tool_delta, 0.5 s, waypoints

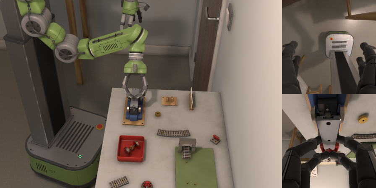R -21 1052 1138, -3 79 -62, 100 0 -6, 25, tips 18 -20 147, 18 21 146, -18 7 142, -18 -6 142. L -42 988 1567, 0 100 0, -38 0 -93, 126, tips 18 74 147, 18 -74 147, -18 -74 147, -18 74 147. Base. Camera 1148, 0 67 74, 100 -1 0

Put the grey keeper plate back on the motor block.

R508499511500501500485t500512496i500482494m500497498r500503498 L500500500500500500500 B500500500
